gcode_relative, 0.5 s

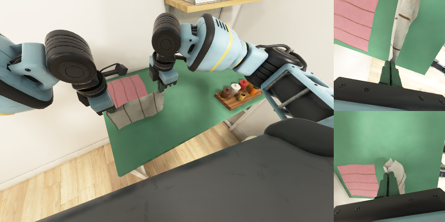R 528 -112 165, 18 5 -98, -96 -21 -19, 2. L 484 89 166, 19 4 -98, -96 -21 -19, 2. Base. Head -19 54. Camera 196 -23 483, 55 -19 -81, -32 -95 0

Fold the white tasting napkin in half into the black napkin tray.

T1 G91 G1 X45.9 Y-35.0 Z8.5 A4.1 B-15.6 C2.8 S3.0
T2 G91 G1 X35.1 Y-37.9 Z9.5 A3.9 B-15.8 C3.0 S2.9
